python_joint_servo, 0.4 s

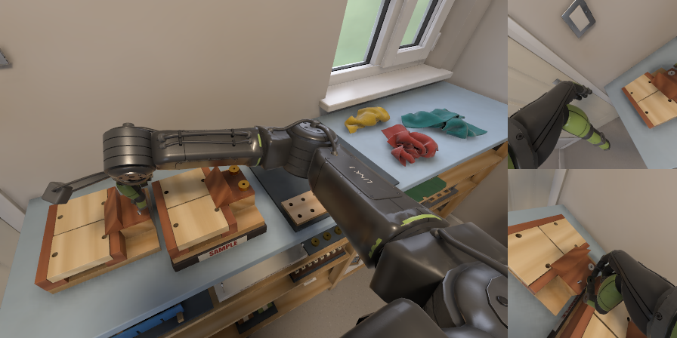R joints 80 14 -78 99 47 -86 65, 505 49 111, 1 -1 -100, 97 26 1, 6, tips 18 31 107, 18 61 108, 6 44 65, -10 42 58, -22 41 52. L joints 109 65 -73 102 83 -92 36, 479 332 317, 0 -1 -100, -100 0 0, 96, tips 15 12 123, 21 -106 124, 4 -106 125, -13 -107 122, -28 -104 102. Torso joints 344. Base. Camera 97 -34 518, 65 -33 -69, -45 -89 0
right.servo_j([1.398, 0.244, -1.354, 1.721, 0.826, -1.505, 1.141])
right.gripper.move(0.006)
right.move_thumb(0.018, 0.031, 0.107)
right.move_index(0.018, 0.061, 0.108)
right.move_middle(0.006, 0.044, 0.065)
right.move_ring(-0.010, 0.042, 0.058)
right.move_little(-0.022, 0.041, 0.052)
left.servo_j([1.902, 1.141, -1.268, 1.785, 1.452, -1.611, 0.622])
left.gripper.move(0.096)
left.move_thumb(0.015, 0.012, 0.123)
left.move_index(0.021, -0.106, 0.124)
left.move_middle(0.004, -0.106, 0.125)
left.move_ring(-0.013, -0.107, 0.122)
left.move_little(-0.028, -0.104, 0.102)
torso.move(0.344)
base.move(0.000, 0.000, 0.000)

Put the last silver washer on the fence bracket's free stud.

right.servo_j([1.372, 0.219, -1.372, 1.692, 0.791, -1.485, 1.157])
right.gripper.move(0.000)
right.move_thumb(0.018, 0.034, 0.104)
right.move_index(0.019, 0.057, 0.106)
right.move_ring(-0.010, 0.042, 0.057)
right.move_little(-0.021, 0.041, 0.052)
left.move_thumb(0.015, 0.011, 0.123)
